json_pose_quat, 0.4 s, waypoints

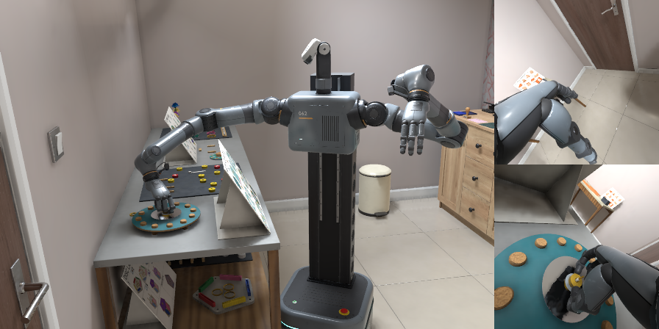R 544 -516 38, 1 -1 -100, 52 85 0, 12, tips 17 26 108, 26 66 109, 6 44 74, -13 40 67. L 477 375 349, 0 0 -100, -100 0 0, 96, tips 17 13 122, 29 -106 123, 6 -107 125, -18 -107 121. Base. Camera 1896 460 736, -87 -39 -30, -39 92 -5
{"right": {"position": [0.544, -0.516, 0.038], "rotation": [0.003, 0.272, 0.962, -0.003], "gripper": 0.012, "thumb": [0.017, 0.026, 0.108], "index": [0.026, 0.066, 0.109], "middle": [0.006, 0.044, 0.074], "ring": [-0.013, 0.040, 0.067]}, "left": {"position": [0.477, 0.375, 0.349], "rotation": [0.000, 0.707, -0.707, 0.000], "gripper": 0.096, "thumb": [0.017, 0.013, 0.122], "index": [0.029, -0.106, 0.123], "middle": [0.006, -0.107, 0.125], "ring": [-0.018, -0.107, 0.121]}, "base": [0.000, 0.000, 0.000]}

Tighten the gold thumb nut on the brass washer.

{"right": {"position": [0.544, -0.517, 0.031], "rotation": [0.002, 0.338, 0.941, -0.004], "gripper": 0.000, "thumb": [0.020, 0.043, 0.100], "index": [0.025, 0.049, 0.100], "middle": [0.006, 0.044, 0.071], "ring": [-0.013, 0.040, 0.064]}, "left": {"position": [0.477, 0.374, 0.349]}}
